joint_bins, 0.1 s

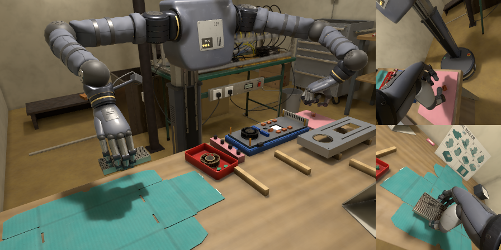R joints 79 95 -91 102 80 -41 14, 467 -525 107, 0 1 -100, 100 -3 0, 52, tips 16 12 125, 21 79 125, 5 79 125, -12 79 122, -28 75 109. L joints 73 51 -87 85 115 -92 -112, 451 262 46, 0 0 -100, 80 59 -1, 9, tips 18 -30 106, 18 -64 108, 6 -43 74, -10 -40 66, -22 -39 59. Torso joints 718. Base. Camera 1061 -686 468, -78 46 -43, 53 85 -4

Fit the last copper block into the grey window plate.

128 128 128 128 128 128 128 98 128 128 128 128 128 128 128 128 128 128 128 128 128 128 128 127 127 128 127 127 129 127 24 128 128 128 128 127 128 128 128 128 128 128 128 128 128 128 128 128 128 128
